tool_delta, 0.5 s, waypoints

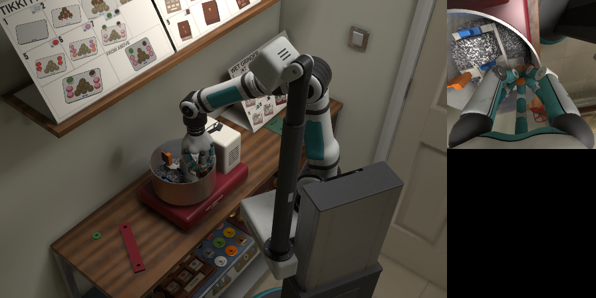R -80 1221 1244, 4 100 -7, -24 -5 -97, 11, tips 0 -13 146, 13 -4 146, 8 11 146, -8 11 146, -14 -5 147. Base. Camera 2286, 0 68 74, 100 0 0

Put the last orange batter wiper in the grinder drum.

R500500502500500500489t499515491i478504486m485484487r512478483l525509482
